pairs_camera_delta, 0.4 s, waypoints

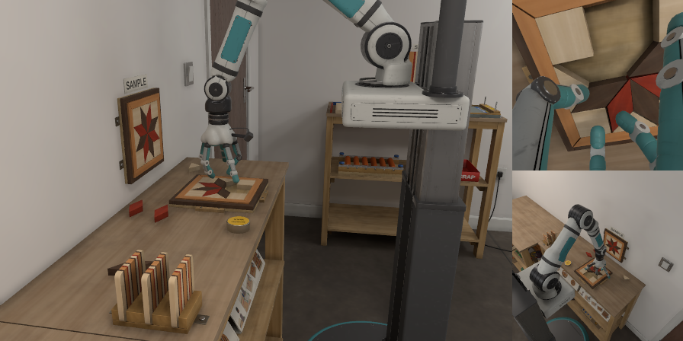R -111 2 1351, -1 95 31, -98 6 -21, 43, tips 0 -29 147, 101 -33 139, 18 24 147, -18 24 148, -103 -33 138. Base. Camera 465, 0 -95 -30

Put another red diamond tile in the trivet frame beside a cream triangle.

position x=+0 y=-3 z=-2 rotation rx=+0.0 ry=+0.0 rz=-0.1 grip=-2 thumb thumb_x=+0 thumb_y=+0 thumb_z=+0 index index_x=+9 index_y=-3 index_z=-7 middle middle_x=-1 middle_y=-1 middle_z=+0 ring ring_x=+1 ring_y=-1 ring_z=-1 little little_x=-9 little_y=-3 little_z=-8 | base forward=+0 left=+0 turn_left=+0.0
